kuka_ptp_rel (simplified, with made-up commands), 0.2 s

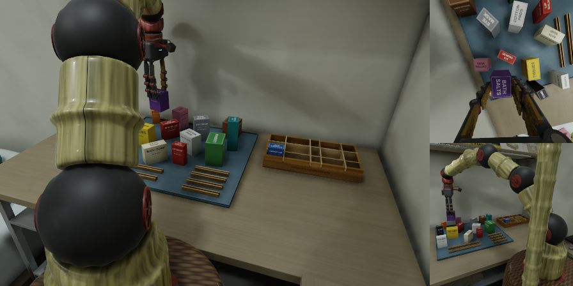R joints -10 38 15 56 0 71 -52, 775 136 175, 1 0 -100, -88 47 -1, 48. Torso joints 143. Base. Camera -209 -159 515, 87 7 -49, 9 -100 1

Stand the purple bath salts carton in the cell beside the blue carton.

PTP_REL {A1 4.04, A2 -4.73, A3 0.97, A4 3.99, A5 0.19, A6 -0.06, A7 4.91}
GRIP(44.8)
